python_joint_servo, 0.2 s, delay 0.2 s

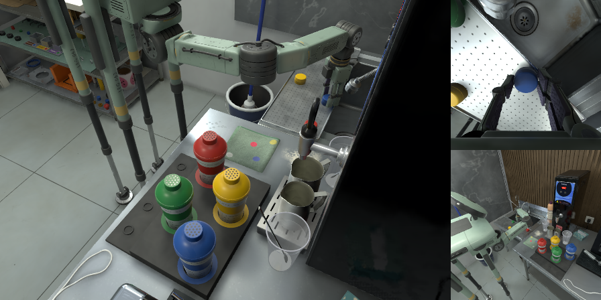R joints 6 101 -97 87 -79 84 25, 682 345 813, 0 0 -100, 82 -58 0, 44. Torso joints 613. Base. Camera 980 -653 1578, -42 54 -73, 79 61 0
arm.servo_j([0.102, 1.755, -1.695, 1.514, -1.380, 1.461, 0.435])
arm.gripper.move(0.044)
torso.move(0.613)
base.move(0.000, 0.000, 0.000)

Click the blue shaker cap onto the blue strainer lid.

arm.servo_j([0.214, 1.826, -1.623, 1.590, -1.317, 1.517, 0.408])
arm.gripper.move(0.034)
